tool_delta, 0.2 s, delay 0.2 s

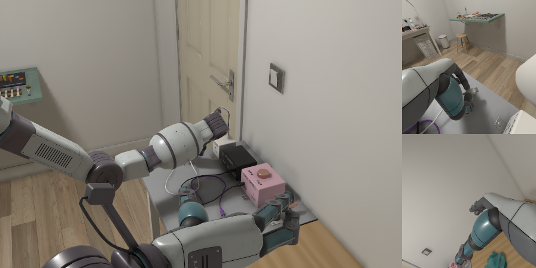R 43 382 453, 21 26 94, 98 -2 -21, 119, tips 21 -14 152, 30 130 154, 6 130 155. L -52 957 1427, 9 93 37, 99 -4 -13, 2, tips 24 -41 133, 27 -73 135, 9 -56 79. Base. Camera 994, -1 51 86, 100 1 0

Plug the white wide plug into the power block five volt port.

R500500499t500500500 L490524471488500535498t501494498i501507496m500500499 B500500500
